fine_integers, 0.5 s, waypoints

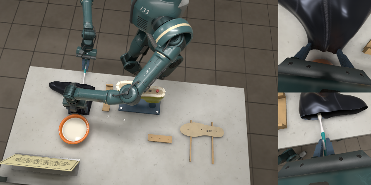R 447 -11 33, 38 45 -81, 87 -47 15, 12. L 572 214 26, 6 6 -100, -87 50 -2, 85. Base. Camera 475 709 1346, -18 -32 -93, -91 41 4
44656,-1070,3292,-23849,-15004,-8808,1151,57241,21407,2619,-15304,26517,419,8512,0,0,0

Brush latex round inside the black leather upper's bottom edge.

45092,-1265,3232,-23957,-15008,-8736,0,57115,21472,2202,-15315,26522,441,8537,7,-2,0
